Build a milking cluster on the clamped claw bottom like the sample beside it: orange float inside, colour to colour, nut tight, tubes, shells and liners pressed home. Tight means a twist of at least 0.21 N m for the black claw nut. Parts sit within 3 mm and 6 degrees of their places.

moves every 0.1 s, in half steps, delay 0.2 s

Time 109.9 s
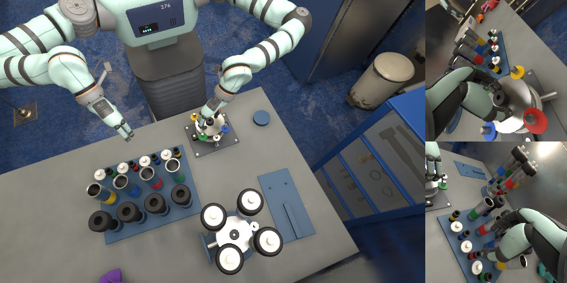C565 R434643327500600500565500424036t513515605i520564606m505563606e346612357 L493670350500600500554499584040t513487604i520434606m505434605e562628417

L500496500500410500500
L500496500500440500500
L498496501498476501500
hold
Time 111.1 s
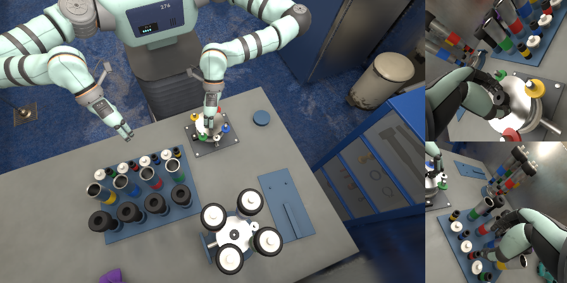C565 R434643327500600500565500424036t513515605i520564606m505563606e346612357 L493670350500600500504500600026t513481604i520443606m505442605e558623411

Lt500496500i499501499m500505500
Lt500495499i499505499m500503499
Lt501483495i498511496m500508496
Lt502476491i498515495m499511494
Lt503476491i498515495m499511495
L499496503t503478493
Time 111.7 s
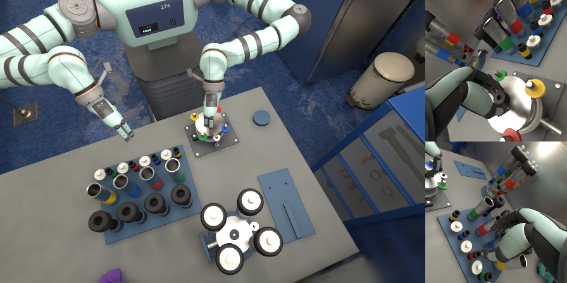C565 R434643327500600500565500424036t513515605i520564606m505563606e346612357 L493670350500600500504500600019t512477604i521445606m505446605e558623411

Lt503479493m500510496
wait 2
L499496503500512500500
L499496503500524500500
L498496504500526500500t503477491
L498496504500526500500t502474489i497516494m500511495
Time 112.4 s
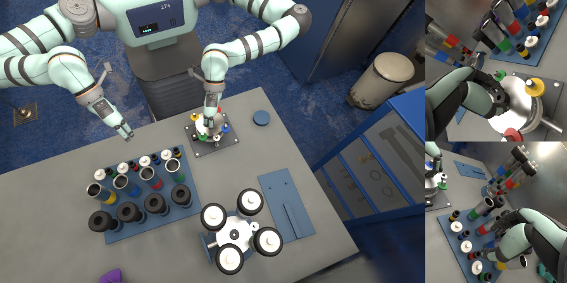C565 R434643327500600500565500424036t513515605i520564606m505563606e346612357 L493670350500600500513500599019t514478604i521446606m505446605e559624413

L498496504498526501500t501471487i497518493m500512494
L498496504498526501500t500470487i497520493m500513494
L496496505500520500500i497520492
L496496505500514500500
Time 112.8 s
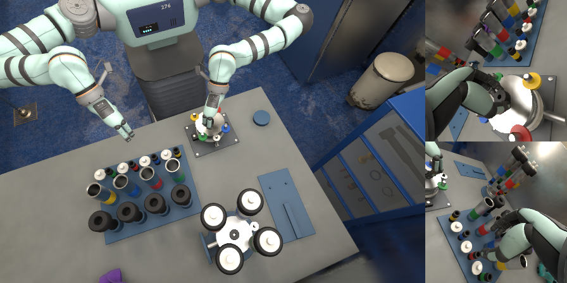C565 R434643327500600500565500424036t513515605i520564606m505563606e346612357 L493670350500600500533500594018t517477604i522445606m505447605e561625415

L495496503500510500500
L496496505500510500500
L499496503500500500500t497470487i495518493
hold
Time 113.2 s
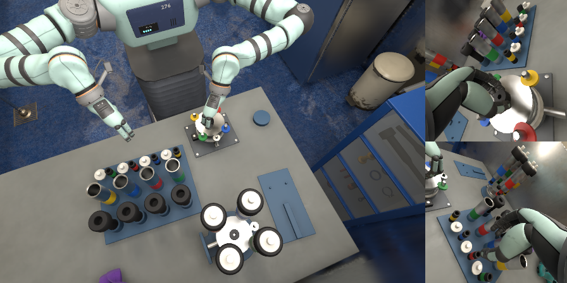C565 R434643327500600500565500424036t513515605i520564606m505563606e346612357 L493670350500600499539500592018t518477604i523446606m505447605e562626416

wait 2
Lt496470487
hold
L495496503500512500500
L493496504500524500500
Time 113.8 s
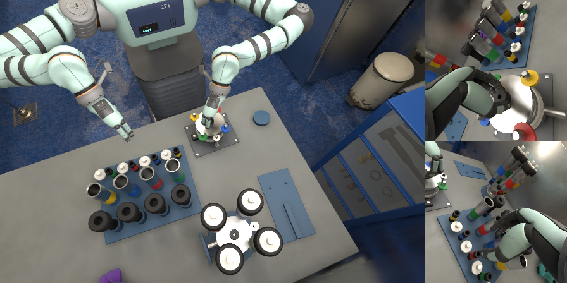C565 R434643327500600500565500424036t513515605i520564606m505563606e346612357 L493670350500600499537500593018t517477604i523446606m505447605e562626416

L492494505500520500500
Lt495471487
hold
hold
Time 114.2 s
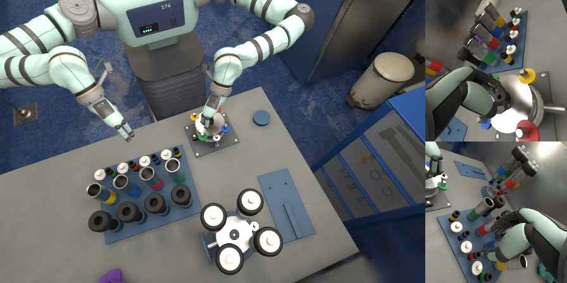C565 R434643327500600500565500424036t513515605i520564606m505563606e346612357 L493670350501600499547500588018t517477604i522446606m505447605e562626416

L494494506501516502500
L493494504501528502500t494471487
L493496504501520502500
hold
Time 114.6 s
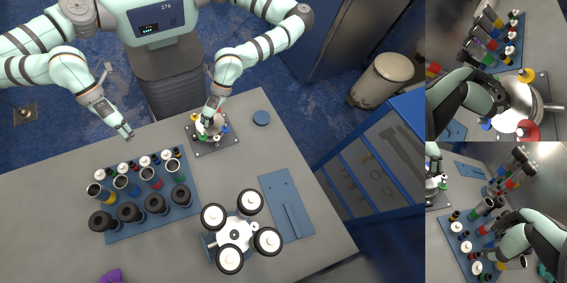C565 R434643327500600500565500424036t513515605i520564606m505563606e346612357 L493670350501600499553500585018t516477604i522446606m505447605e562626417

hold
hold
L494496506500516500500
L494496506500528500500t493471487
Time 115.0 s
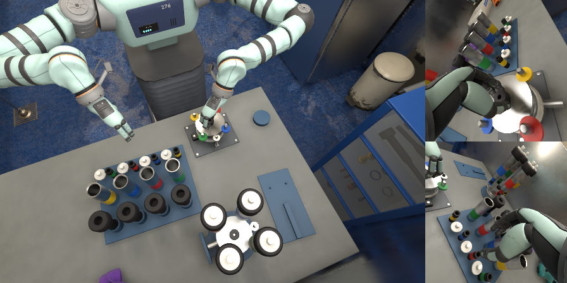C565 R434643327500600500565500424036t513515605i520564606m505563606e346612358 L493670350501600499557500582018t516477604i522446606m505447605e562627417

L493494504501522502500
hold
hold
hold
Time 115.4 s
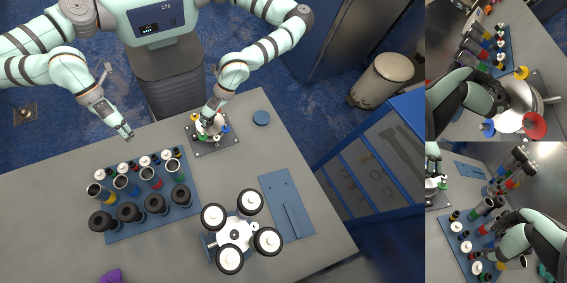C565 R434643327500600500565500424036t513515605i520564606m505563606e346612358 L493670350500600499566500575018t516477604i522446606m504447605e562627417

L498496504500500500500t492471486
hold
hold
hold
L499498503500500500500
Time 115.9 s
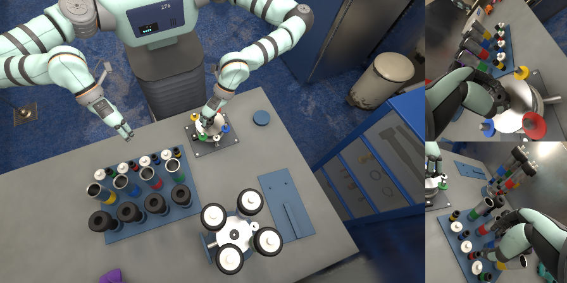C565 R434643327500600500565500424036t513515605i520564606m505563606e346612358 L493670350501600499566501575018t516477604i522446606m504447605e562627417

Lt492471487i495519493
hold
hold
R503500501 Lt494472488i496518493
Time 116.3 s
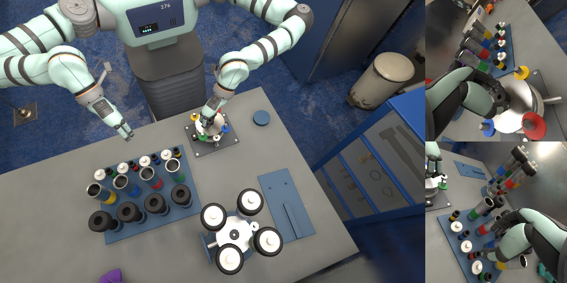C565 R434643327500600500565500424036t513515605i520564606m505563606e346612357 L493670350501600498565501576018t515477604i521445606m505447605e562627417

R516514495500498500500t500499500i500501500m500501500 Lt495486496i498509498m500506498
R529532487500496500500 L499494503t500501500i501500500m500500501
R541554479500494500500 L498474504503506501500i500499500m500499500
R546570476499492498500 L499450506t500501500i500499500m500498500
R538582481497492499500 L515442512500500500500t500501500i500498500m500498499
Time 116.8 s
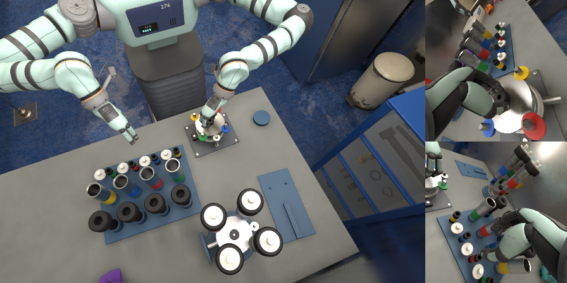C565 R440650324500600500567500426038t513514605i520565606m505564606e351618353 L493668350500600499566500575022t515479604i522444606m504445606e562626417

R528584488497492499500 L536444520500496500500t499505500i500493500m501494500
R516570495 L561450526500492500500t499510500i499489499m501489500
R507550500500498500500 L583456531500490500500t498509500m501490500
R501526502 L592462535500488500500
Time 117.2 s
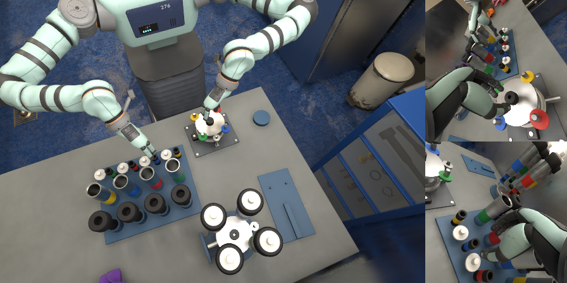C565 R446668320500600500571500429038t513514605i520565606m505564606e356630351 L500657353500600499564500577032t514483604i521438606m505439605e567619424

L594468534500488500500
L594474534502488499500
L595476535502488499500
L595478535500488500500
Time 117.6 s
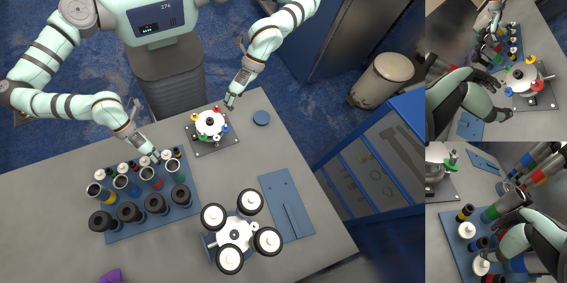C565 R446672320500600500571500430038t513514605i520565606m505564606e356632351 L521650361500600499557501582043t513489604i520433605m505433605e573613441

L597480534500488500500
L597480534502488499500
L595482535502488499500
L592484535502490499500
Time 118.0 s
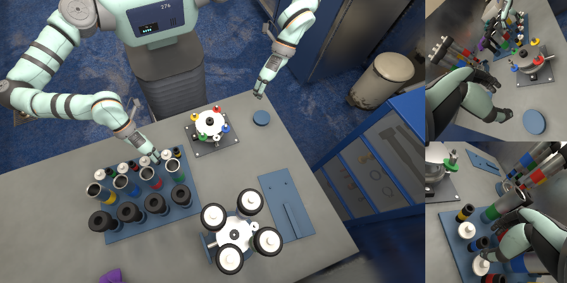C565 R446672320500600500571500430038t513514605i520565606m505564606e356632351 L540646367500600499550501587043t513489604i520433605m505433605e574608458

L588486532502490499500
L571488527500492500500
L549492519500494500500
L525494510
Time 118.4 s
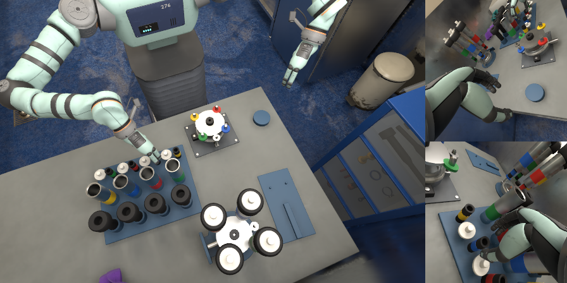C565 R446672320500600500571500430038t513514605i520565606m505564606e356632351 L561643375500600499543501590043t513489604i520433605m505433605e573604468

hold
hold
hold
hold
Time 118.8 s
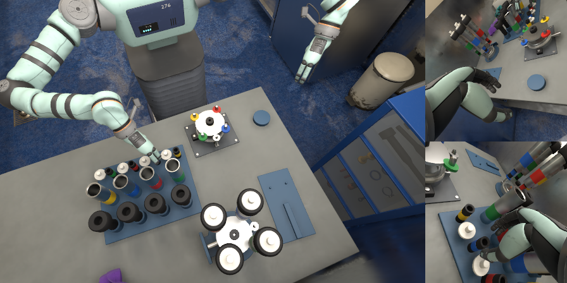C565 R446672320500600500571500430038t513514605i520565606m505564606e356632351 L565643376500600500541500591043t513489604i520433605m505433605e573603469

hold
L496496500
R497498499
hold
R498496501
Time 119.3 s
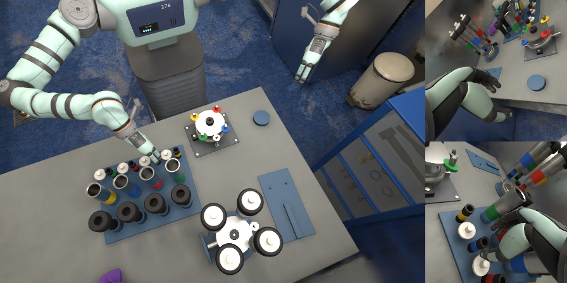C565 R446672320500600500571500430038t513514605i520565606m505564606e356632351 L564643376500600500541500591043t513489604i520433605m505433605e573603469

hold
R499500503t500503500i500497500m500496500
R499512503t500506500i500495500m500494500
R499526503i500494500m500494500
R499528503t500505500i500494500m500494500
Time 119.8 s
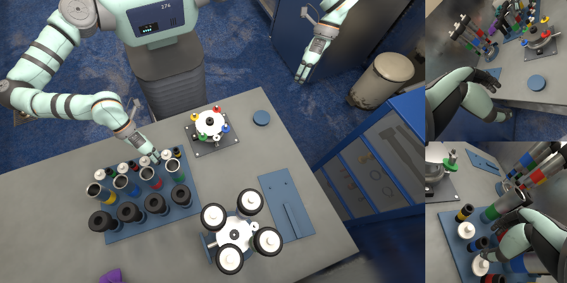C565 R446672320500600500571500430035t513515605i520563606m505562606e356633351 L564643376500600500541500591043t513489604i520433605m505433605e573603469

R498524504498498501500t500505500i500494500m500494500
R499512503i500494500m500494500
R499502503t500505500i500494500m500494500
Rt500505500i500494500m500494500
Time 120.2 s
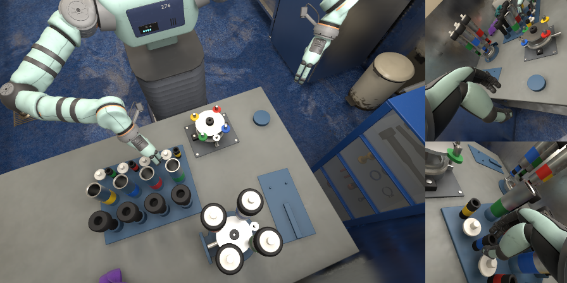C565 R447679320500600499572500430020t513522605i520555606m505554606e356636352 L564643376500600500541500591043t513489604i520433605m505433605e573603469

Rt500501500i500497500m500498499
Rt500506498i500497499m500496498
Rt501512496i499494497m500494496
Rt501517495i499493497m500492496
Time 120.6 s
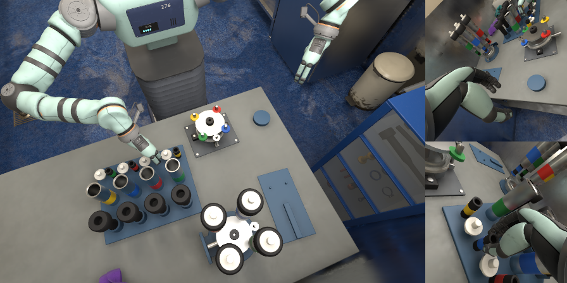C565 R447679320500600499572500430016t513523605i520552606m505551606e356636352 L564643376500600500541500591043t513489604i520433605m505433605e573603469

Rt501515495
Rt501516495i499492498
R498494501
R498476501m499492497
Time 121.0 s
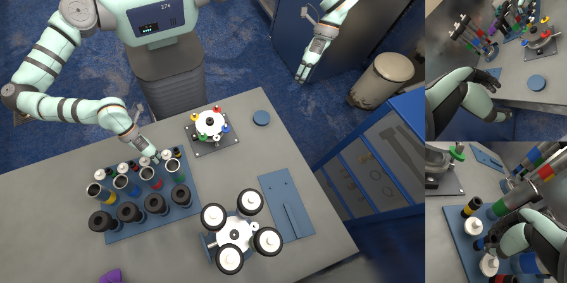C565 R447679320500600499572500430014t513525604i520551605m506551605e356636352 L564643376500600500541500591043t513489604i520433605m505433605e573603469

R501456502
R511436507
R527424514
R551424522
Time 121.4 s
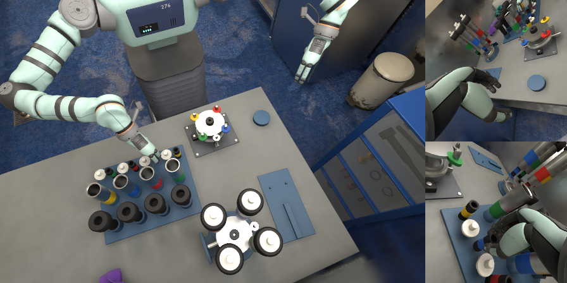C565 R448670321500600499572500430014t513525604i521551606m505551605e357631350 L564643376500600500541500591043t513489604i520433605m505433605e573603469

R573432530502500499500
R586444536
R593456539
R595466540
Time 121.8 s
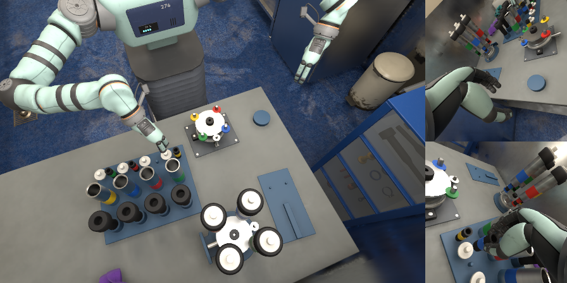C565 R463656327500600500572500430013t513525604i521551606m505550605e372624345 L564643376500600500541500591043t513489604i520433605m505433605e573603469

R598474540
R599482542
R596488541
R595496540
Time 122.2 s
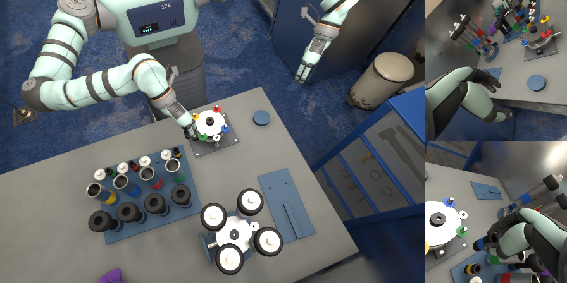C565 R485651336499600500572501430013t513525604i521551606m505550605e395619342 L565643376500600500541500591043t513489604i520433605m505433605e573603469

R586506536
R562514528
R536520516t502515496i498492497
R514512508
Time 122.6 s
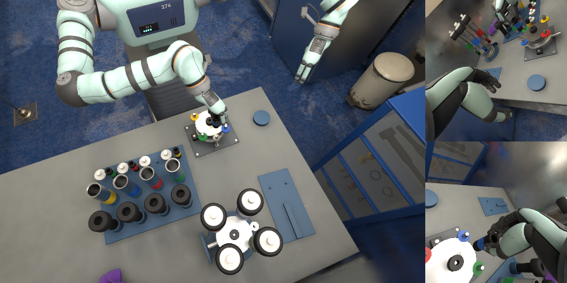C565 R502652343499600500572501430013t513525604i521551606m505550605e413619346 L565643376500600500541500591043t513489604i520433605m505433605e573603469

R501502502
hold
hold
R498500501
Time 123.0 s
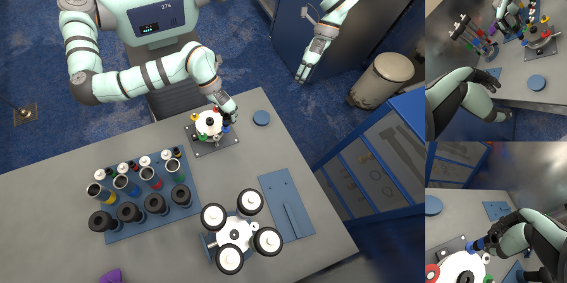C565 R506654344500600500572500430014t513525605i520551605m505550605e415620346 L564643376500600500541500591043t513489604i520433605m505433605e573603469

R500504500
R497514499
R497522499
R497522502
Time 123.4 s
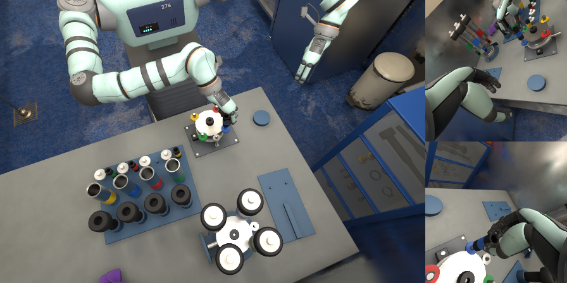C565 R506656344500600500572500430014t513525605i520551605m505550605e415621346 L565643376500600500541500591043t513489604i520433605m505433605e573603469

R497518502
R497510502
hold
hold
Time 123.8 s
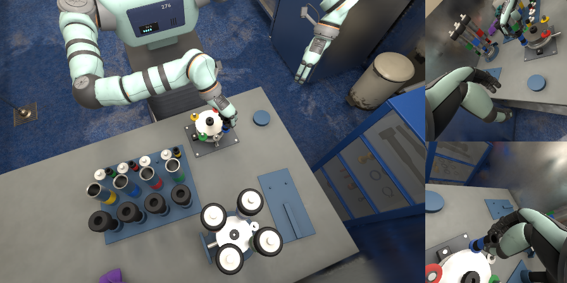C565 R506660344500600500572500430013t513525605i520551605m505550605e415624346 L564643376500600500541500591043t513489604i520433605m505433605e573603469

hold
R498498501t501508498i499496499m500497499
R498496501t500500501i500500501m500500501
Rt500499500i500501500m500501500
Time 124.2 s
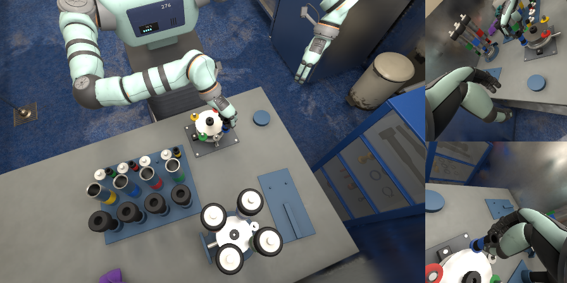C565 R506660344500600500572500430014t513525605i520551605m505550605e415624346 L564643376500600500541500591043t513489604i520433605m505433605e573603469

R497494502t500499500i500501500m500502500
R497480502t500498499i500502499m500502499
R495466503t500498499i500503499m500503499
R487468513t500493499i500510499m500510499
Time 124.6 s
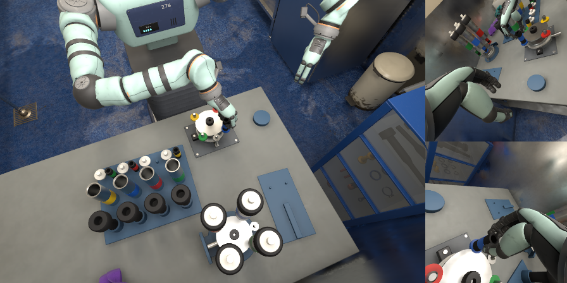C565 R506660344500600500572500430018t513522605i521553606m505552606e415623346 L565643376500600500541500591043t513489604i520433605m505433605e573603469

R476480522t500492500i500511500m500512500
R476498522t500494500
R481514519
R487522510m501501500
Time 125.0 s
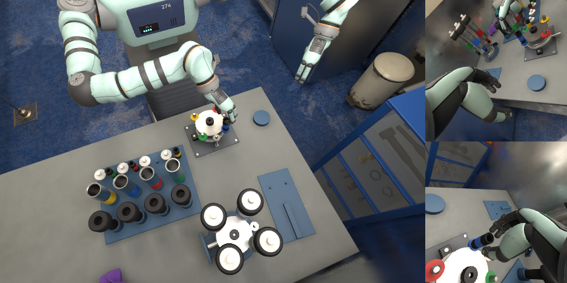C565 R503655347500600500572499430034t513516604i521562605m505562605e413620346 L565643376500600500541500591043t513489604i520433605m505433605e573603469

R493526504 L498498501
R497526502i499499500
hold
Ri499498501
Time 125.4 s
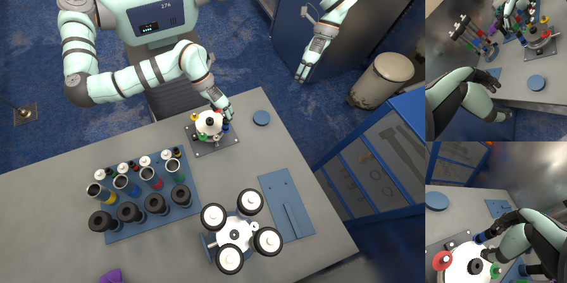C565 R501656349502600498572497430040t513514604i521566605m505566604e412622345 L564642376500600500541500591043t513489604i520433605m505433605e573603469

Ri499497501m501498501
Rm501498502
R496516500i499497501m501498502
R496494500m501498502
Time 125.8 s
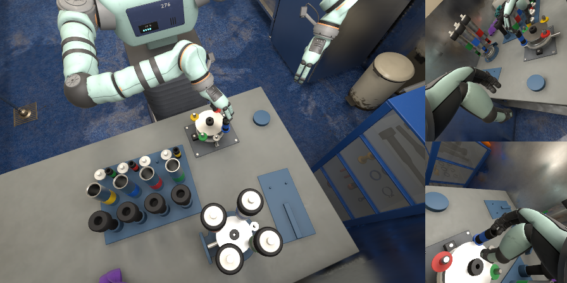C565 R502657349503600498572496430039t513514604i520566605m505566604e412622345 L564643376500600500541500591043t513489604i520433605m505433605e573604469

R494472499
R483456496m500497500
R463452490i500501499m499500499
R437464478e446492489
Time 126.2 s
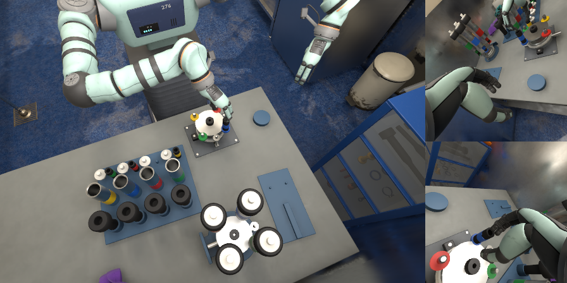C565 R500652348500600500572499430037t513514604i520563606m506564606e411618345 L565643376500600500541500591043t513489604i520433605m505433605e573604469

R417480465e424506488
R407494456i500501500e409512490
R402502455e404514496
R403510457
